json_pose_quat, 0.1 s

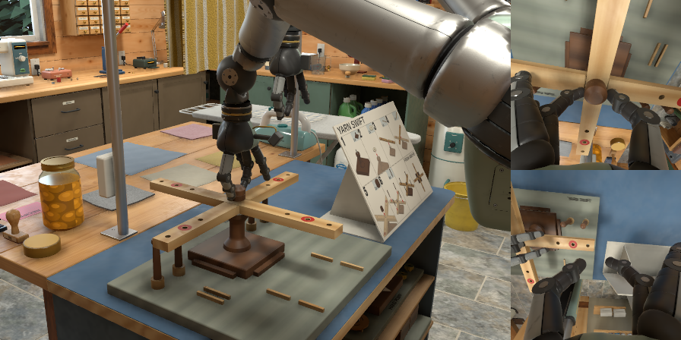R 549 -331 300, 1 0 -100, 0 -100 0, 28, tips 0 -24 145, 23 102 130, 0 22 146, -23 101 130. L 560 -97 179, 0 -1 -100, 7 100 -1, 28, tips 0 24 144, 23 -92 138, 0 -22 146, -23 -92 138. Base. Camera 126 819 548, 38 -87 -31, -92 -40 2
{"right": {"position": [0.549, -0.331, 0.300], "rotation": [0.001, 1.000, -0.002, 0.003], "gripper": 0.028, "thumb": [0.000, -0.024, 0.145], "index": [0.023, 0.102, 0.130], "middle": [0.000, 0.022, 0.146], "ring": [-0.023, 0.101, 0.130]}, "left": {"position": [0.560, -0.097, 0.179], "rotation": [0.002, -0.036, -0.999, 0.004], "gripper": 0.028, "thumb": [0.000, 0.024, 0.144], "index": [0.023, -0.092, 0.138], "middle": [0.000, -0.022, 0.146], "ring": [-0.023, -0.092, 0.138]}, "base": [0.000, 0.000, 0.000]}

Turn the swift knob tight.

{"right": {"position": [0.549, -0.331, 0.301], "thumb": [0.000, -0.023, 0.145], "index": [0.023, 0.103, 0.129], "middle": [0.000, 0.023, 0.147], "ring": [-0.023, 0.103, 0.129]}, "left": {"position": [0.559, -0.096, 0.179], "rotation": [-0.001, -0.280, -0.960, 0.003], "gripper": 0.014, "thumb": [0.000, 0.013, 0.141], "index": [0.023, -0.085, 0.141], "middle": [0.000, -0.006, 0.141], "ring": [-0.023, -0.085, 0.141]}}
